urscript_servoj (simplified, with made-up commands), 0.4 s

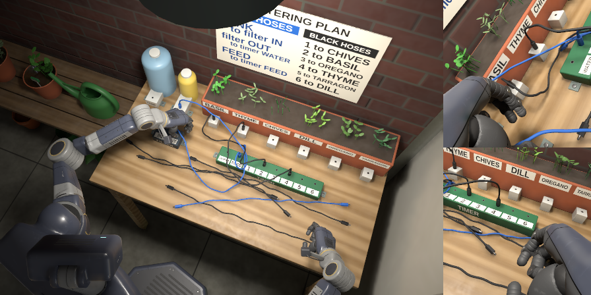R joints 71 73 -72 73 101 -72 -12, 532 -358 1002, -11 40 -91, 96 27 0, 11, tips 17 28 106, 18 66 108, 6 43 74, -10 40 66, -21 39 60. L joints 51 74 -72 85 65 -69 12, 594 235 998, 0 -2 -100, -95 31 0, 31, tips 15 -24 124, 24 -70 125, 6 -70 126, -10 -40 66, -21 -39 59. Torso joints 588. Base. Camera 139 -332 2372, 33 27 -91, 61 -79 -2
right: servoj([1.2445, 1.2778, -1.2496, 1.2745, 1.7570, -1.2594, -0.2153])
right: rq_move(225)
right: set_thumb([0.017, 0.028, 0.106])
right: set_index([0.018, 0.066, 0.108])
right: set_middle([0.006, 0.043, 0.074])
right: set_ring([-0.010, 0.040, 0.066])
right: set_little([-0.021, 0.039, 0.060])
left: servoj([0.8852, 1.2902, -1.2607, 1.4802, 1.1404, -1.2005, 0.2069])
left: rq_move(172)
left: set_thumb([0.015, -0.024, 0.124])
left: set_index([0.024, -0.070, 0.125])
left: set_middle([0.006, -0.070, 0.126])
left: set_ring([-0.010, -0.040, 0.066])
left: set_little([-0.021, -0.039, 0.059])
set_torso([0.588])
set_base([0.000, 0.000, 0.0000])

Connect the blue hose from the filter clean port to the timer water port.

right: servoj([1.2446, 1.2769, -1.2501, 1.2746, 1.7565, -1.2585, -0.2156])
right: rq_move(226)
right: set_thumb([0.017, 0.027, 0.106])
right: set_middle([0.006, 0.044, 0.074])
right: set_ring([-0.010, 0.041, 0.067])
right: set_little([-0.021, 0.039, 0.059])
left: servoj([0.8828, 1.2109, -1.3752, 1.5280, 1.0044, -1.1066, 0.1477])
left: rq_move(171)
left: set_middle([0.006, -0.070, 0.125])
left: set_ring([-0.010, -0.040, 0.065])
set_base([0.000, 0.000, -0.0001])
